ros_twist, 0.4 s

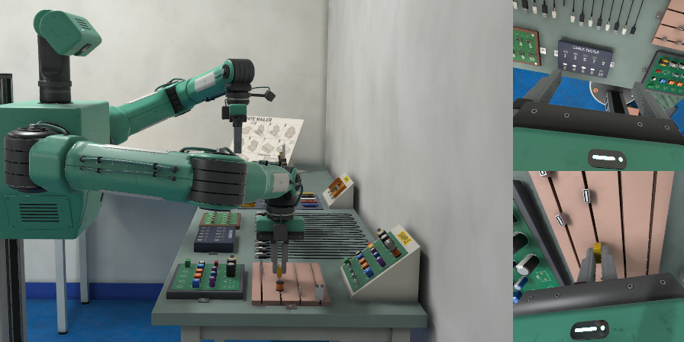R 582 -55 41, -1 -1 -100, 100 -3 0, 10. L 482 281 291, 0 0 -100, 0 -100 0, 110. Camera 487 -1586 503, 3 99 -15, 100 -2 1

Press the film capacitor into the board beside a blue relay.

right_twist: {linear: {x: -0.079, y: 0.023, z: 0.106}, angular: {x: 0.00, y: 0.00, z: 0.00}}
right_gripper: {position: 0.000}
left_twist: {linear: {x: 0.000, y: 0.000, z: 0.000}, angular: {x: 0.00, y: 0.00, z: 0.00}}
left_gripper: {position: 0.110}
